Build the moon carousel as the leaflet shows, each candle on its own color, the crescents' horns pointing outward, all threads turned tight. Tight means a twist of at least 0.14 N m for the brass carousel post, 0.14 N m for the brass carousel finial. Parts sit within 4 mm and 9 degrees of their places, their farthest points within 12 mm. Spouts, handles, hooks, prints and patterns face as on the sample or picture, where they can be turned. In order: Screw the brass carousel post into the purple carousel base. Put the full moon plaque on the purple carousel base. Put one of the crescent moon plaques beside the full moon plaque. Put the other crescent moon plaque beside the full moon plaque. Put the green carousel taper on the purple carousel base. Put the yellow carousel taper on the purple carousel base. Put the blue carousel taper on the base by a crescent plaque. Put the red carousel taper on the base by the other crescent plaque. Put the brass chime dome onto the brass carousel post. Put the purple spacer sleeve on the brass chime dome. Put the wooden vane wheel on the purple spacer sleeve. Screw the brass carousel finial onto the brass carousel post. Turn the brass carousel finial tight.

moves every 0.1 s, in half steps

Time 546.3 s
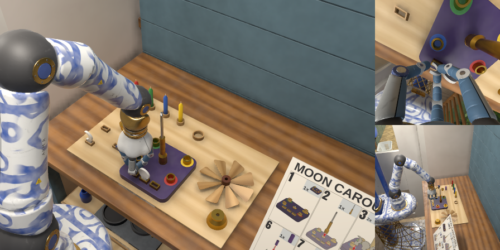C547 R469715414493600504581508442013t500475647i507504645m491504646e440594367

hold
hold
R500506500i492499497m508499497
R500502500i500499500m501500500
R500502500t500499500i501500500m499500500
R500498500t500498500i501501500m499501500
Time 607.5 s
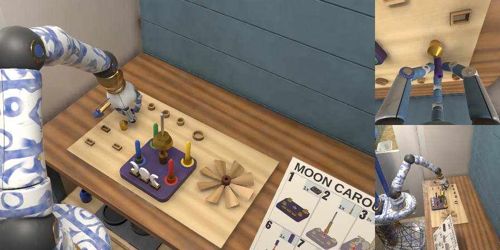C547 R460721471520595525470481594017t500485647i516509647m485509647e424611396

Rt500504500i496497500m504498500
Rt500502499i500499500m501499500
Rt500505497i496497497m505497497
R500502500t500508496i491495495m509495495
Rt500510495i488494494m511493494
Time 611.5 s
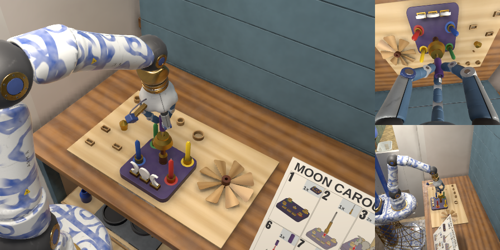C547 R488683426509597521465483592014t500487646i515508646m488508646e435590355

R500540498t501506497i491495495m505496498
R500526500
hold
R500504500
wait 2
Rt500503499i496497498m503498499
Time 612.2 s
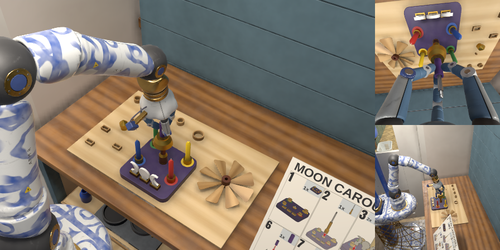C547 R488688426509597521465483592014t500487646i514508646m487507646e435591358

R502500500t500499500i500499500m501500500
Ri501500500m499500500
R500496500t500498500i501501500m498501500
R500482500t500498500i501501500
R500462500t500497500i502502500m497502500
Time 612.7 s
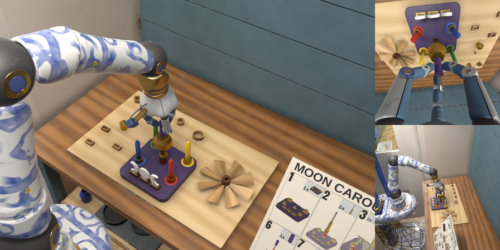C547 R488686426509597521465483592018t500484647i516509646m486508646e435591357

R500444500t500491500i507504500m493504500
R502432500t500489500i509505500m491505500
R513438495498500500500i507504500
R530454489497500503500t500495500i503502500
R553482480495502503500
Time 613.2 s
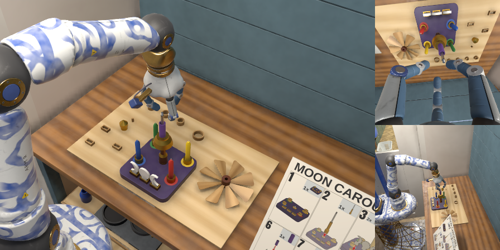C547 R492669424508598520465484592039t500473647i524514647m477513646e435590352

R570510472495504503500m499501500e512508544
R575540469493504504500e519514559
R574562471491504504500
R570578474491504504500
R565584477491504504500
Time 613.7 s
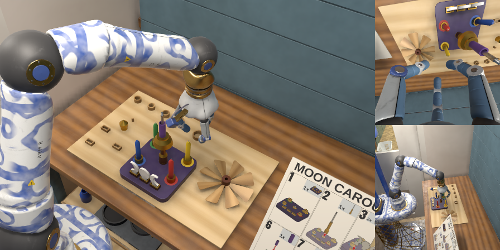C547 R512683417504599511469490595040t500472647i524514647m476514646e442595368

R559586479490506502500
R559586481490506502500
R557586481490504502500
R556586483492504502500
R548580485494504501500e548550542
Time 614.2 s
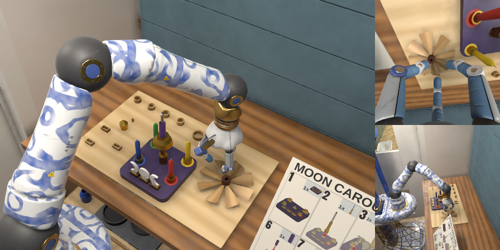C547 R528707411501600502474498596040t500472647i524514647m476514646e457607383

R537570490494502501500
R521554495496502501500
R510538498
R502520498
hold
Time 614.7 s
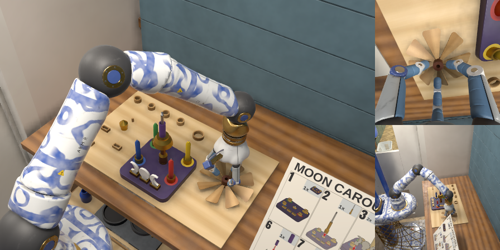C547 R532717410500600500475500597040t500472647i524514647m476514646e464615389

hold
hold
hold
R500514502
R501528504
R501530504
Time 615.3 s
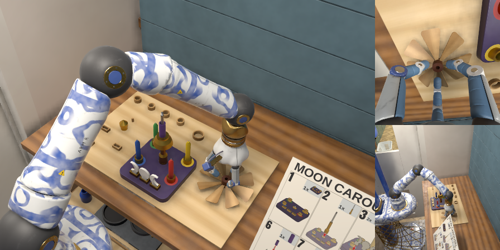C547 R532719410500600500475500597040t500472647i524514647m476514646e465616390

R500524502
hold
hold
R500502498
hold
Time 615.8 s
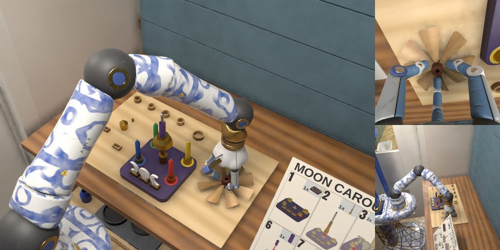C547 R532723411500600500475500597040t500472647i524514647m476514646e466618391

Rt500503500i498498500m502499500
Rt500506500i496497500m504498500
hold
Rt500506500i496498500m504498500
Rt500506500i496498500m504498500
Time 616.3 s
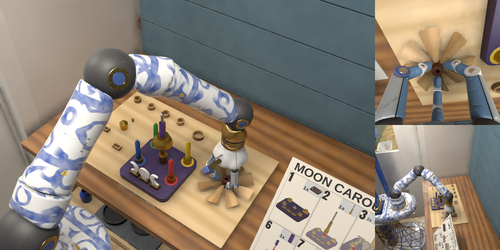C547 R532723411500600500475500597030t500478647i521512647m480512646e466618391

Rt500506500i496498500m504498500
Rt500506500i496498500m504498500
Rt500501500i496498500m504497500
Rt500502499i498499499m502498499
Rt500506497i494496497m506496497
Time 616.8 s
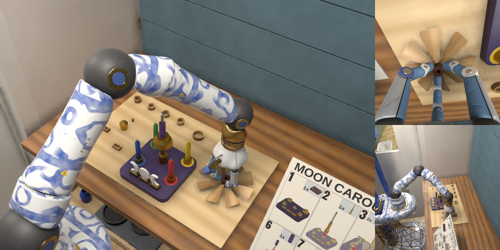C547 R532723411500600500475500597023t500482647i517510647m482511647e466618391

Rt500510495i490494494m510494494
Rt500510495i489494494m511493494
hold
hold
R500482500
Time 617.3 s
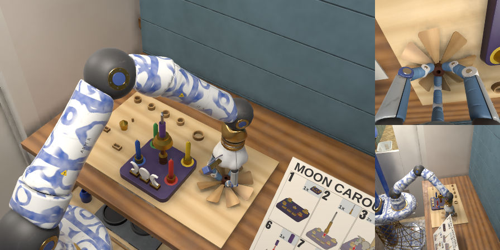C547 R532723411500600500475500597020t500484646i517509646m483510646e466618391

R498456500
R490430502505498495500
R484412502508498490500
R476402501513498487500e438438452
R472400502515498484500
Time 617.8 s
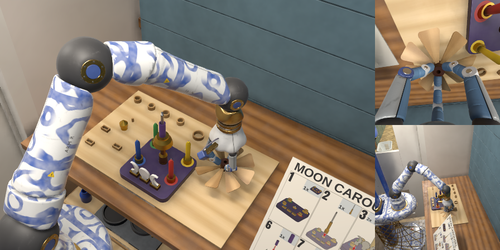C547 R529703411507600507473495596020t500484646i517509646m483510646e456606382

R467400507515498484500
R465402510511496487500
R456406516
R448412522498496500500
R439422528493496508500
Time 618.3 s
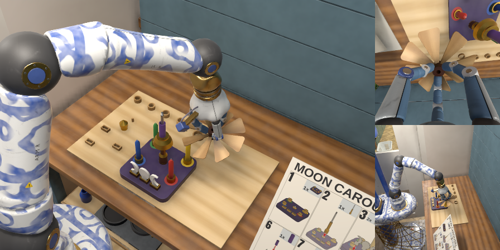C547 R518675415516598515470490595020t500484646i517509646m483510646e441594365

R429432530487498513500
R420448536483498516500
R412466538484498518500
R416486537487498515500
R427502531490498510500
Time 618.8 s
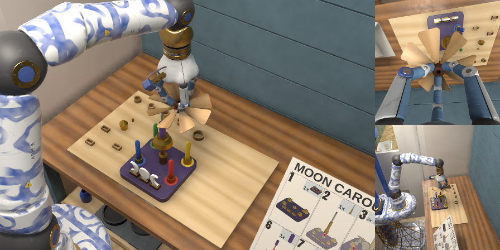C547 R496662423503600503469498595020t500484646i517509646m483510646e436593364

R446514522493498508500
R466518514
R485514505
R496506501
hold
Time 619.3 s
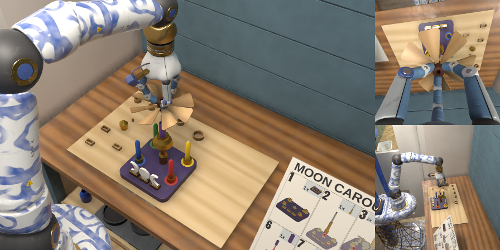C547 R487665427500600500468500595020t500484646i517509646m483510646e435593365

hold
hold
R500512498500504500500
R499524496500508498500
R499528496500508498500
R500530498
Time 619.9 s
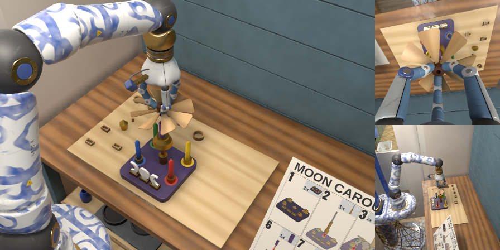C547 R487670426501600500473500596020t500484646i517509646m483510646e435593365

R500538500e494504512
R500542500
R498536500i489496495m510492494
R500524500
R500514500
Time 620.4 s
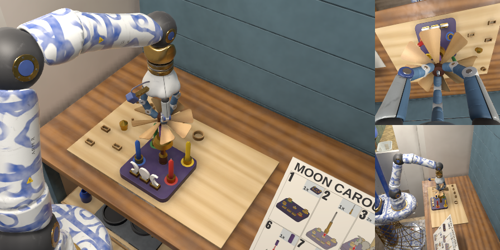C547 R487678426501600500472500596020t500484646i516510646m483510646e434594368

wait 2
Rt500508497i491495496m511493495
Rt500506498i493496497m508495496
R500502500t500502499i498499499m503498499
R502500500t500500499i500501500m499500500
Rt500499500i501501500m499501500
R500498500t500498500i501501500m498501500
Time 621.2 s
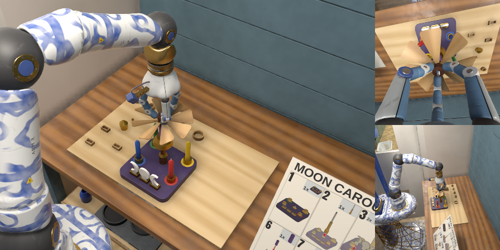C547 R487678426501600500472500596024t500483646i517511646m481511646e434594368

R500482500t500498500i502501500m498501500
R498466502500498500500t500492500i505503500m495503500
R487460515502492500500t500491500i506503500m494503500
R474460530506486499500m496502500
R457472546511478495500t500496500
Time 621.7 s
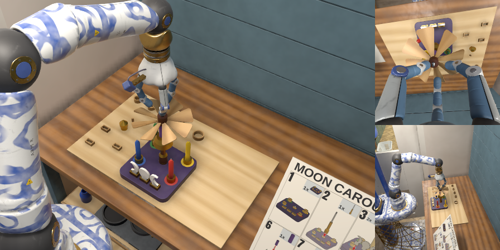C547 R484669430501600502467499594038t500474647i523514646m476514646e433593366

R448488559516472490500
R444506562518468488500
R446520559520466487500
R451534554518464488500
R456544551512464489500
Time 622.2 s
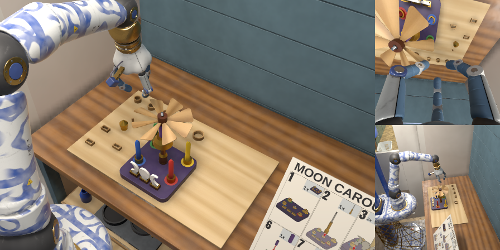C547 R470671446509598519439490579040t500472647i524514646m476514646e430592363

R459554548506462490500
R463564545500462492500
R469570538492462493500
R474574532487462497500e490528566
R478574530482464502500
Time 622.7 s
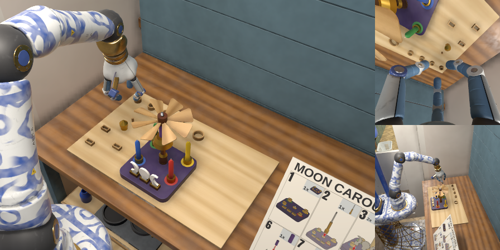C547 R461688457508598519415497552040t500472647i524514646m476514646e428597375

R479576527480466502500
R483578524480470504500
R482578520481472506500
R485572516485476505500
R489562513491482504500
